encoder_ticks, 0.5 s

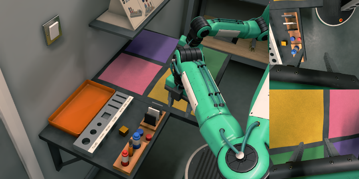R joints 10 19 -44 112 10 -93 -49, 454 -91 104, 28 3 -96, 95 11 28, 60. L joints 5 71 -31 139 59 -88 -48, 324 330 235, 0 -1 -100, -97 24 0, 60. Torso joints 846. Base. Camera 173 987 947, 32 -65 -69, -89 -46 2
2162,2263,1550,3322,2167,991,1487,60,2105,2861,1696,3633,2718,1047,1499,60,846,0,0,2048

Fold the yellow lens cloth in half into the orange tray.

2142,2233,1604,3324,2239,838,1498,60,2105,2860,1695,3633,2717,1047,1499,60,847,0,0,2048
